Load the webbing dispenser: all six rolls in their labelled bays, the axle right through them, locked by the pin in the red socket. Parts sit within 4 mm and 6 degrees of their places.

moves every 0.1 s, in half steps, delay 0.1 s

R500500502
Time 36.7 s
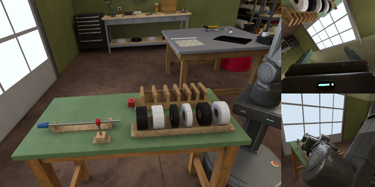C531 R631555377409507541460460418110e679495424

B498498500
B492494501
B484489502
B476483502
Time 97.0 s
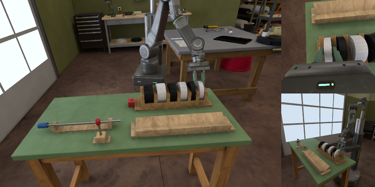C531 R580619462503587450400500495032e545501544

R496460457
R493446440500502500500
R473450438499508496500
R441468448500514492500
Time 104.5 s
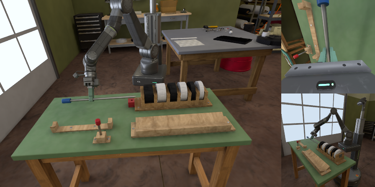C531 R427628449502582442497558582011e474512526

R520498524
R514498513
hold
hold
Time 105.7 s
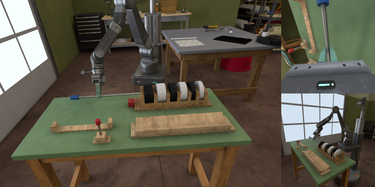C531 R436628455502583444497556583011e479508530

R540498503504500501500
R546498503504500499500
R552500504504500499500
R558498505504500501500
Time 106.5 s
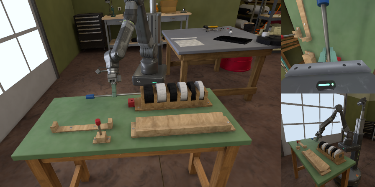C531 R460628456502587450496550587011e492503531

R574500506506498501500
R575498504504498501500
R575498504504500499500
R572498505506500499500
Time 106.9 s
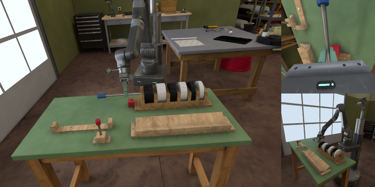C531 R476629457502589454496546589011e501501532

R562498506
R548498503
R534500504
R522500502
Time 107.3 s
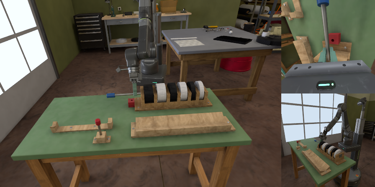C531 R489629458502590456496544590011e509500533

R510498502
hold
hold
hold
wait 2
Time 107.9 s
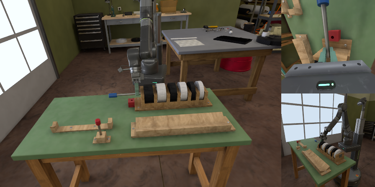C531 R491629458503590456496544590011e509500533

R500500502
hold
hold
R500498502
hold
R500498502500500500525
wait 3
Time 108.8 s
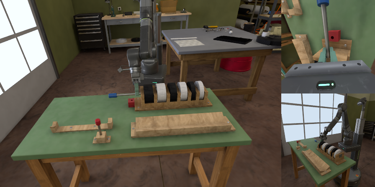C531 R490629458503590456496544590011e509500533

hold
hold
R498500502
R482500501498500502500
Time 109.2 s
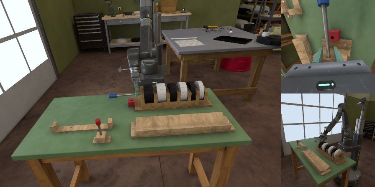C531 R490629458503590456496544590036e509500533

R462498499
R439498499496500499500
R425500498494500499500
R417500499494500499500
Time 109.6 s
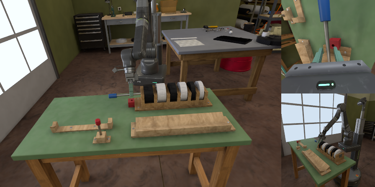C531 R480629457502589454496546589036e505500533

R415498496494500501500
R421500497496500501500
R429500499496500501500
R445498500
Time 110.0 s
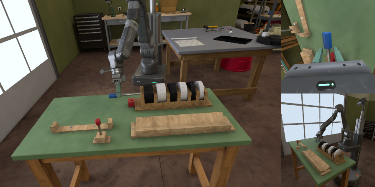C531 R462629456503587451496549587036e495503531

R463498501498500500500
R484498501
hold
R502498502
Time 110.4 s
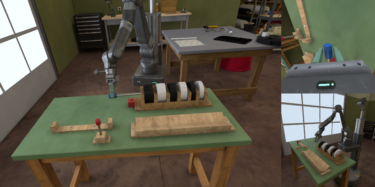C531 R455629456503586449496551586036e490504530

hold
R500498502498502500464
hold
hold
hold
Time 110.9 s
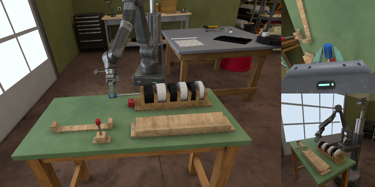C531 R455629456503586449497551586026e490504530

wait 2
R506498501
R522498502502500500500
R540500503504500501500
R554500504504500501500
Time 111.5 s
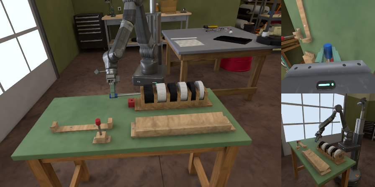C531 R457629456503586449497551586025e491504530

R562500504504498501500
R564500504504498501500
R566502504506500501500
R566502504506500501500
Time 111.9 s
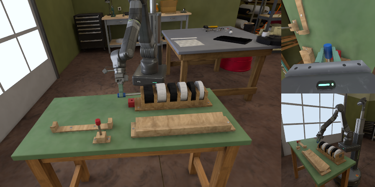C531 R470629457502588452496548588025e498502531

R564502504
R558502505504500501500
R550504503504500499500
R538504503
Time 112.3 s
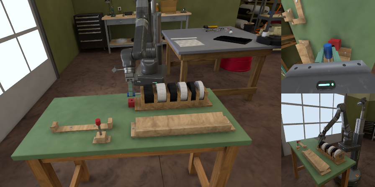C531 R483629458501589455496545589025e506500533

R528504503
R516504503
R506504501
hold
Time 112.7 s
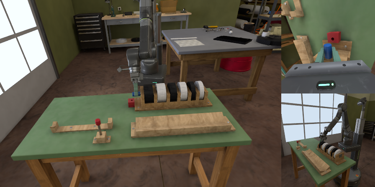C531 R489629458501589455496545589025e509500533

hold
R502504502502500500511
hold
hold
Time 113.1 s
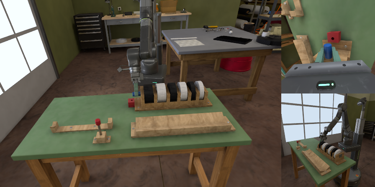C531 R490629458501590456496544589025e509500533

hold
hold
hold
R493488505
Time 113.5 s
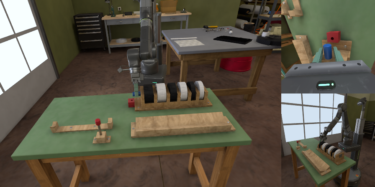C531 R490629458501590456496544590036e509500533

R485470514
R474454520500498500500
R464442518499492504500
R464448499499484508500
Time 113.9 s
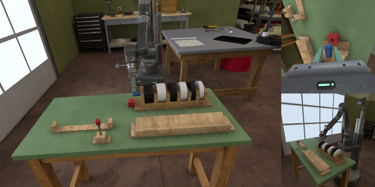C531 R485622460502590456494544590036e508498539

R468468478500476512500
R469484460499472516500
R470490452499470516500
R473492450499468518500
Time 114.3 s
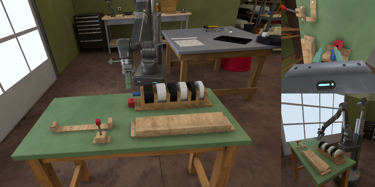C531 R478615454501590455473543586036e506497541

R473492450497466518500
R473492450497466518500
R470492452499468518500
R472490452499468518500
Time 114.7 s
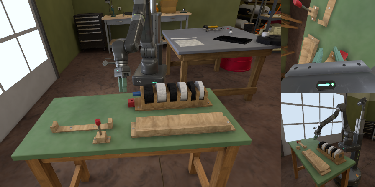C531 R472614443501589454447539575036e503500534

R473490450497468516500
R473492450499468516500
R473490450499468518500
R472490452497468518500
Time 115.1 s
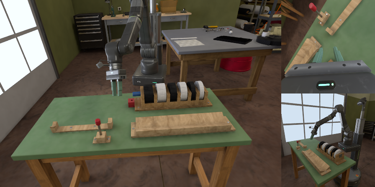C531 R466612431501589454425531559036e500504526

R472492452497468518500
R473490450497468518500
R475490450499466518500
R472490452499466518500
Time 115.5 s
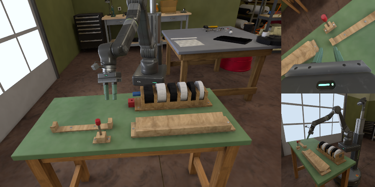C531 R459610420501588453410521537036e496509519

R472492452497468516500
R472490452497468516500
R472490452499468518500
R477496447499472516500
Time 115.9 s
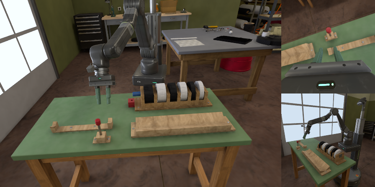C531 R452609407502588452401507509036e492517510

R482504442497476514500
R488510445498482510500
R496512455
R500510469498498502500
